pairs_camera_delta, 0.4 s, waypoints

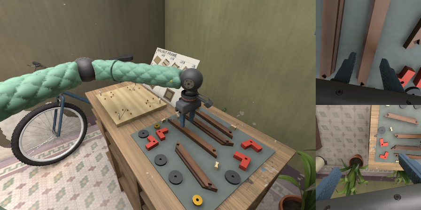R 321 -110 222, 3 84 54, -77 -33 55, 110. L 133 77 698, 3 84 54, -81 34 -49, 46. Base. Camera 519, -3 -84 -54

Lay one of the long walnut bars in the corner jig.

R: position x=+0 y=+0 z=+0 rotation rx=+0.0 ry=+0.0 rz=+0.0 | L: position x=+20 y=+49 z=+1 rotation rx=+0.0 ry=+0.1 rz=-0.1 | base forward=+0 left=+0 turn_left=+0.0
